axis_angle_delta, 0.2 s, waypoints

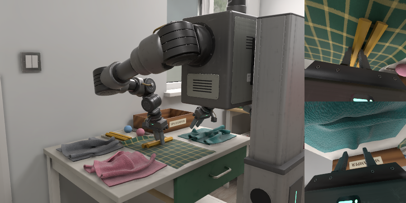R 490 -352 44, 57 0 -82, -1 100 0, 45. L 453 -39 24, 0 -27 -96, 100 3 -1, 22. Base. Camera -420 796 410, 74 -66 -15, -67 -74 0

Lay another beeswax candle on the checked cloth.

right position: 0.0 0.0 0.0
left position: 0.0 0.0 -0.4; rotation: -0.36 -0.93 0.06 0.3; gripper: 0.0
base: 0.0 0.0 0.0
